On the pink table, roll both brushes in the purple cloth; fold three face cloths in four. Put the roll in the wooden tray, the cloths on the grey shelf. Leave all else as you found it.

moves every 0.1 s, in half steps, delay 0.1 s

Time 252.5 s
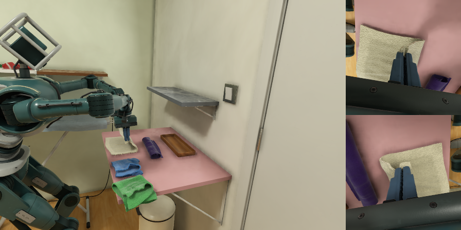C516 R440609495507600503409508460002e437543419 L420610545507600503591492540003e360545592

R455524482 L456524480
R460528482499500502500 L458528481
R462532483499500502500 L460532482499500502500e493506506
R464534484498500505500 L463536485498500505500
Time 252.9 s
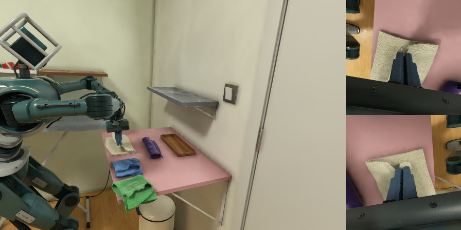C516 R431615491507600503409507460002e437546417 L410616541507600503591493540003e358547594

R467534485497500507500 L466534487497500507500
R474532488497500507500 L473532488497500507500
R482526492 L482524492
R491514496499500502500 L491514496499500502500
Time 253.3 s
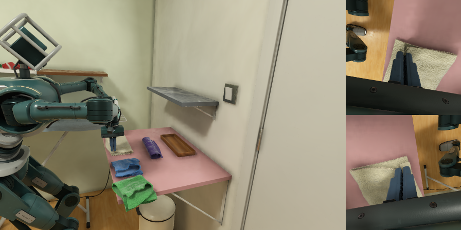C516 R426622489502600501408502460002e437549417 L405623538502600501592498540003e358550595

hold
hold
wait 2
R502508501499500502500 L500508500499500502500
R500514500498500504500 L498514499498500504500
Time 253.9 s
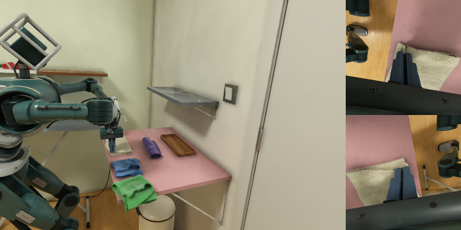C516 R425622489502600500408502460002e437550417 L404623538502600501592498540003e358551595

R500512500 L498512499
hold
hold
R497502497500500500512 L496504498499500502511
